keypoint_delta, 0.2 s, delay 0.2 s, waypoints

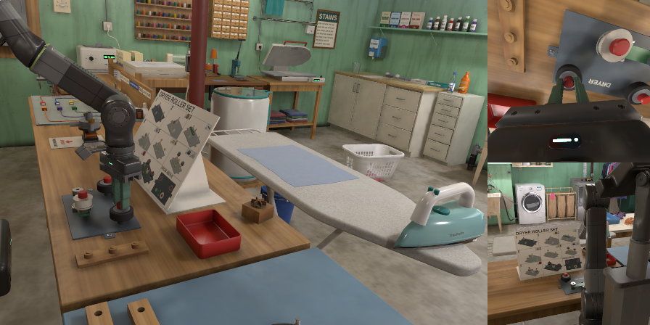R -269 436 856, 0 100 0, -75 0 66, 21. Base. Camera 501, 3 34 94, 100 -9 0

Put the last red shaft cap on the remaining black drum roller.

R500501500507499492492499505 B500500500
